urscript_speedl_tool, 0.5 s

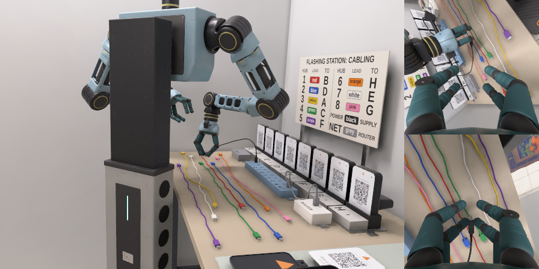R 25 329 1376, -13 97 -22, -97 -8 22, 16, tips 19 -17 131, 19 16 131, -19 11 130, -19 -12 130. L -72 193 1527, 61 70 -37, -61 71 36, 43, tips 19 30 131, 19 -29 131, -19 -30 131, -19 29 131. Base. Camera 407, 1 18 98, 100 -3 0

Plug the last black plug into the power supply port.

speedl(in_tool([-0.044, -0.002, -0.087, -0.03, -0.28, -0.65]), a=5) # right
rq_move(217) # right
set_thumb([0.000, 0.000, 0.000]) # right
set_index([0.000, 0.000, 0.000]) # right
set_middle([0.000, 0.000, 0.000]) # right
set_ring([0.000, 0.000, 0.000]) # right
speedl(in_tool([0.000, 0.000, 0.000, 0.00, 0.00, 0.00]), a=5) # left
rq_move(156) # left
set_thumb([0.000, 0.000, 0.000]) # left
set_index([0.000, 0.000, 0.000]) # left
set_middle([0.000, 0.000, 0.000]) # left
set_ring([0.000, 0.000, 0.000]) # left
set_base([0.000, 0.000, 0.000])
